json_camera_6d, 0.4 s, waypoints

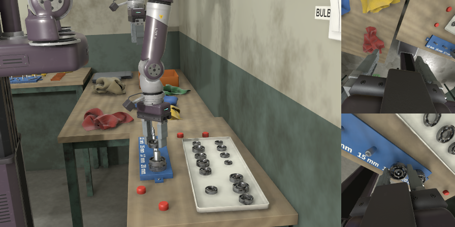R -46 84 1160, 4 96 28, 78 14 -61, 46. L -128 -284 1491, 4 96 28, 27 26 -93, 94. Base. Camera 473, -4 -96 -28
{"right": {"position": [-0.046, 0.084, 1.160], "rotation": [0.624, -0.243, 0.742, 0.780, 0.140, -0.610], "gripper": 0.046}, "left": {"position": [-0.128, -0.284, 1.491], "rotation": [0.962, -0.114, 0.247, 0.269, 0.264, -0.926], "gripper": 0.094}, "base": [0.000, 0.000, 0.000]}

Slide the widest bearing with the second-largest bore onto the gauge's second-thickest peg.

{"right": {"position": [-0.044, 0.117, 1.170], "rotation": [0.624, -0.242, 0.743, 0.780, 0.141, -0.610], "gripper": 0.034}, "left": {"position": [-0.127, -0.284, 1.491], "rotation": [0.962, -0.115, 0.247, 0.269, 0.264, -0.926], "gripper": 0.094}, "base": [0.000, 0.000, 0.000]}
